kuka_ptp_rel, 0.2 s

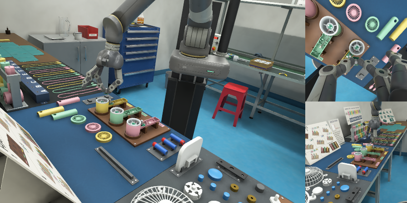R joints 4 39 -59 127 48 47 -27, 321 -363 116, 7 -7 -99, -1 -100 7, 4, tips 0 -15 175, 30 94 176, 0 12 178, -30 97 175. Torso joints 810. Base. Camera 1206 -52 502, -90 -10 -42, -16 98 12

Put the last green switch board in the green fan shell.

PTP_REL {A1 -5.22, A2 0.38, A3 -2.44, A4 2.32, A5 3.27, A6 -1.75, A7 8.23}
GRIP(0.0)
